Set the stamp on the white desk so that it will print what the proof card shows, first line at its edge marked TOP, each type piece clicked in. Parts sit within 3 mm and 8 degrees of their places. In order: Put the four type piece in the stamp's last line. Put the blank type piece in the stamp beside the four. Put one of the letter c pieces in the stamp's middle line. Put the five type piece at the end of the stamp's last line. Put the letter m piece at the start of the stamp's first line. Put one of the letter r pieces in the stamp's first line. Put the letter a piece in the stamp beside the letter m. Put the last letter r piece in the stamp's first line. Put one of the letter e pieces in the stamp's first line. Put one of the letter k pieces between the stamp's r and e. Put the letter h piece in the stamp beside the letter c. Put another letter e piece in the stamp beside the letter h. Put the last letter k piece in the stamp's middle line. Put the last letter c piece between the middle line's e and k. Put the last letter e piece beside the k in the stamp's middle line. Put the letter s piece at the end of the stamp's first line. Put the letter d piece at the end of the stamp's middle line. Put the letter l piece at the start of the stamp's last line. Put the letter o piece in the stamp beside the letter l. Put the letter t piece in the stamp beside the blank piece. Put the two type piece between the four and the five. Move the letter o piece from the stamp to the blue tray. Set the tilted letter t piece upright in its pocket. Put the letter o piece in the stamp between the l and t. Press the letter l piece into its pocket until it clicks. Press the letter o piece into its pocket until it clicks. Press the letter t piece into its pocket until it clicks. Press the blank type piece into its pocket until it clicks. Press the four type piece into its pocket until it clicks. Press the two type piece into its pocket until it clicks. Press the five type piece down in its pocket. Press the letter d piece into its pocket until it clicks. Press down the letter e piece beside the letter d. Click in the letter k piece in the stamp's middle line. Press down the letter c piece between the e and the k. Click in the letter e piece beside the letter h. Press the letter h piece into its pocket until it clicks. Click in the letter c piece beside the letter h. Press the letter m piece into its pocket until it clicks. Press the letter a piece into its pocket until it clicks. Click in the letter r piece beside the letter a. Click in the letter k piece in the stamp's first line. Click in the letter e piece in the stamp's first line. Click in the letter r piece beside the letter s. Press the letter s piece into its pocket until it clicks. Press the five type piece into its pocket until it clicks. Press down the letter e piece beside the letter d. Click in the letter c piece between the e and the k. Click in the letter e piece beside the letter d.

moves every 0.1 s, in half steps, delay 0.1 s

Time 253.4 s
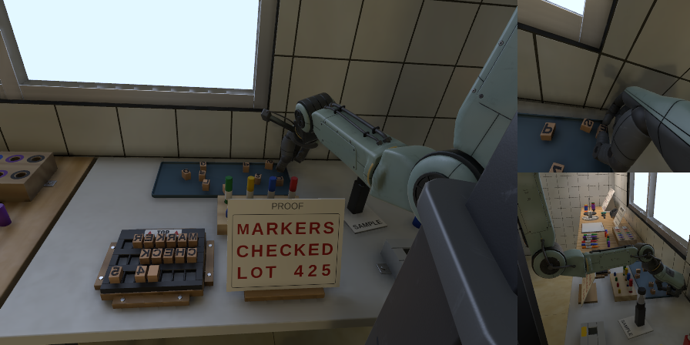C532 R527613439476597508531500595006t523538628i524573631m508552584r487548575e565549324

Rt500504499m500500496r500501497
Rm500500496r500501497
Rm500500496r500501497
R500494500t500505498m500501497r500501497
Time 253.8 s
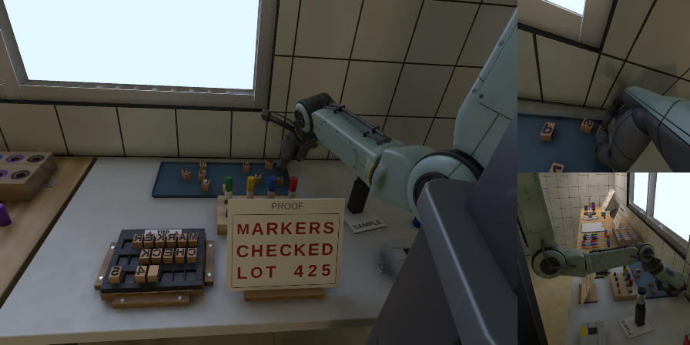C532 R527613439476597508531500595006t523538629i524573631m508552579r487549571e565549324

R497482500
R484462494t500506498i500495498m500501499r500501498
R465448485499498502500m500501499r500502499
R430452468499494502500i501494498
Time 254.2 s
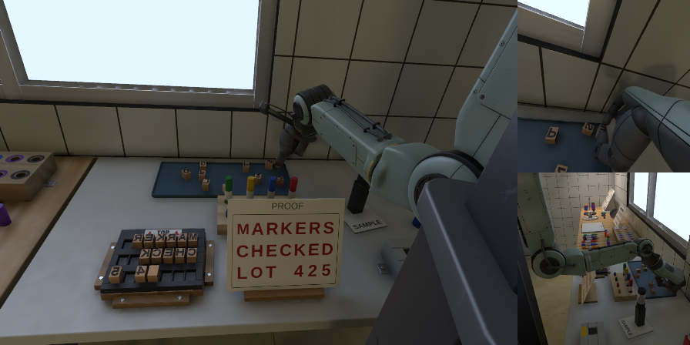C532 R524608438475597508531500595007t522538629i524573631m508554576r487551568e565549323

R401466452499490502500t500507497i501493497
R388478439500490503500t501508497
R388484431500490503500i501492496
R393488422497490503500
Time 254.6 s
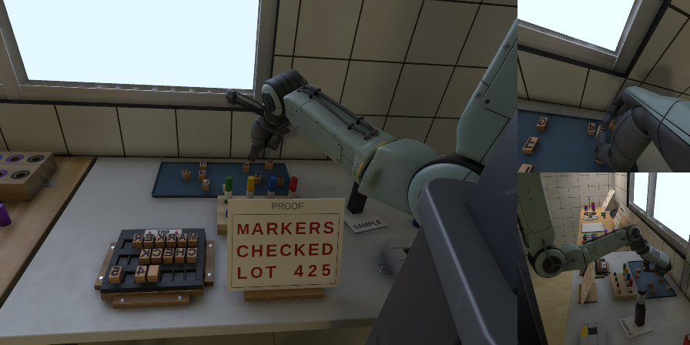C532 R503601426474596507525500597007t522538629i524573631m508554576r487552568e565549322

R398488416497490503500
R406490410499490504500
R412494404499488504500
R417496398497488503500
